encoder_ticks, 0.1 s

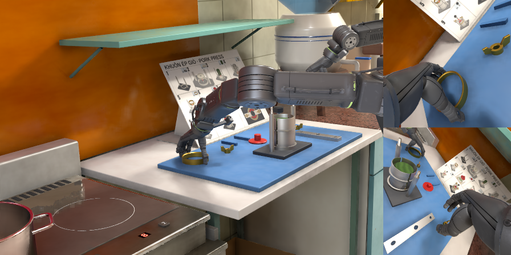R joints 133 62 -123 124 87 -55 39, 476 -197 186, 0 0 -100, 91 41 0, 39, tips 12 13 104, 20 65 105, 5 65 105, -8 34 55, -18 33 50. L joints 100 43 -122 78 85 -31 28, 658 246 24, 3 0 -100, -96 28 -3, 81, tips 13 13 101, 17 -94 101, 3 -93 103, -10 -91 102, -24 -89 85. Torso joints 703. Base. Camera -406 1464 533, 64 -73 -24, -76 -65 -5
3562,2757,651,3458,3034,1427,2491,39,12,13,104,20,65,105,5,65,105,-8,34,55,-18,33,50,3187,2532,659,2936,3011,1701,2362,81,13,13,101,17,-94,101,3,-93,103,-10,-91,102,-24,-89,85,703,0,0,2048

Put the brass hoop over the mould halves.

3561,2756,651,3456,3035,1428,2491,39,13,13,104,20,64,105,5,65,105,-9,34,55,-17,33,49,3186,2531,660,2934,3012,1701,2360,77,13,1,104,17,-87,103,3,-88,104,-10,-89,103,-24,-87,86,703,0,0,2048
